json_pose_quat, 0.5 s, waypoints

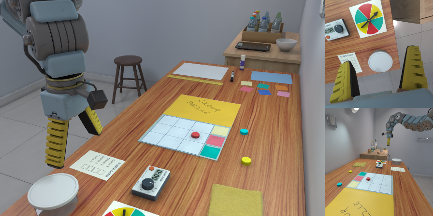R 524 -410 226, 0 0 -100, 0 -100 0, 92. Camera 856 -768 549, -34 82 -45, 92 38 -1
{"arm": {"position": [0.524, -0.410, 0.226], "rotation": [0.000, 1.000, 0.000, 0.000], "gripper": 0.092}}

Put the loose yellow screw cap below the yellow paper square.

{"arm": {"position": [0.574, -0.346, 0.215]}}
